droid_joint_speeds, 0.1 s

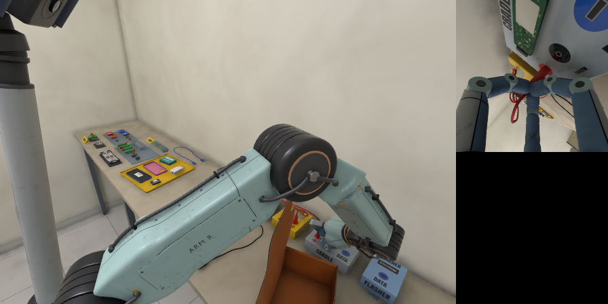R joints 26 44 86 67 62 116, 584 -80 73, 38 67 -64, -92 23 -31, 1, tips 0 -9 132, 5 3 129, -8 6 133. Torso joints 243. Base. Camera -26 -288 629, 61 67 -43, 74 -67 1

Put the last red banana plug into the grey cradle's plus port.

[0.00, 0.00, 0.00, 0.00, 0.00, 0.00, 0.95, 0.000, -0.050, 0.020, 0.060, 0.030, 0.030, -0.060, 0.030, 0.030, 0.000, 0.000, 0.000, 0.00]
